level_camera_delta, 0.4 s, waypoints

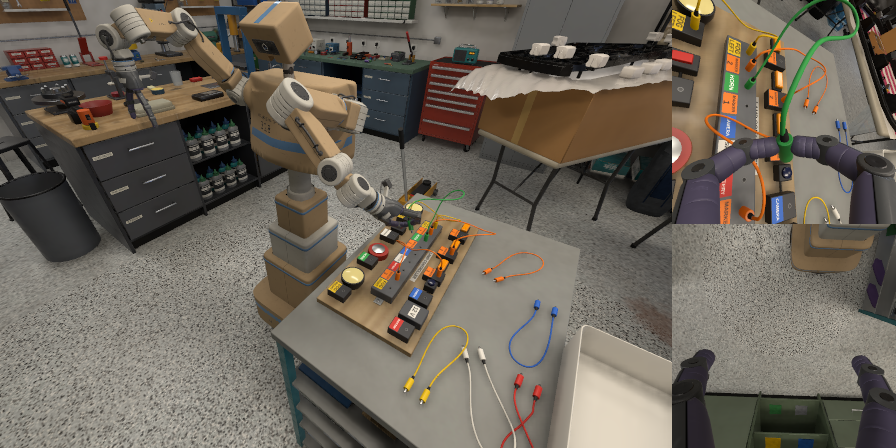R -647 329 1020, -1 100 -2, 80 0 -60, 126, tips 0 -74 146, 0 74 147. L 223 530 699, 75 62 23, 64 -60 -49, 8, tips 0 13 130, 0 -11 131. Base. Camera 1551, 0 60 80, 100 0 0

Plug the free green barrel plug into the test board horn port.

R500501500500500500500i500500500 L437521509549523504492t500488492i500518488 B500500500
